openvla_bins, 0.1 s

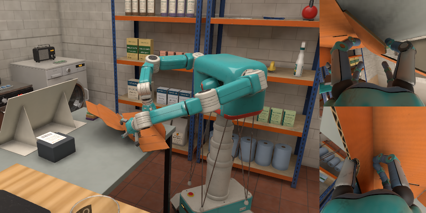R -43 95 1549, 19 90 39, -87 -2 49, 7, tips 0 -11 120, 9 0 118, 0 9 118, -11 0 120. L -158 116 1355, -42 26 87, -57 67 -47, 73, tips 0 43 123, 43 0 123, 0 -44 123, -43 0 123. Base. Camera 1424, 2 -94 -34

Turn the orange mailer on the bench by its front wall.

128 128 128 128 128 128 7 128 128 128 128 128 128 128 128 128 128 128 128 133 126 129 123 134 138 164 128 130 128 130 128 128 128 126 128 127 128 128 128 128 128
